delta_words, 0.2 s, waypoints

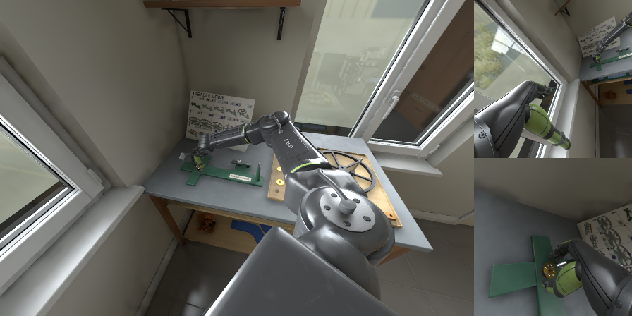R -198 580 584, 0 100 0, -64 0 77, 43, tips 15 18 124, 24 76 125, 6 76 126, -10 40 65, -22 39 60. L -319 117 -161, -10 97 24, 35 26 -90, 96, tips 15 12 123, 21 -106 124, 4 -106 125, -13 -107 122, -28 -104 102. Base. Head -48 42. Camera 617, 0 67 74, 100 0 0

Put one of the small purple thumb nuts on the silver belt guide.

R left 1 up 26 away 1 close 9t500504500i500496500m500496500r500500501l500500500 L right 0 tipaway 0 B500500500
